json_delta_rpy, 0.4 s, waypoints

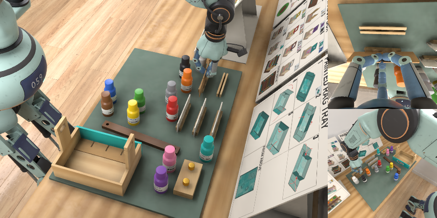R 588 150 63, -7 11 -99, -55 -83 -6, 2, tips 0 -9 145, 7 3 145, -9 5 146. Base. Camera 676 -772 821, -17 68 -72, 97 26 2

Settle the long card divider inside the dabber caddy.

{"arm": {"position": {"x": -0.2, "y": 0.4, "z": -4.2}, "rotation": {"roll": -0.3, "pitch": -0.1, "yaw": 0.0}, "grip": 0.00, "thumb": {"thumb_x": 0.0, "thumb_y": 2.9, "thumb_z": -1.4}, "index": {"index_x": -3.9, "index_y": -0.2, "index_z": -1.9}, "middle": {"middle_x": 5.9, "middle_y": -3.5, "middle_z": -3.0}}, "base": {"forward": 0.1, "left": 0.1, "turn_left": 0.0}}
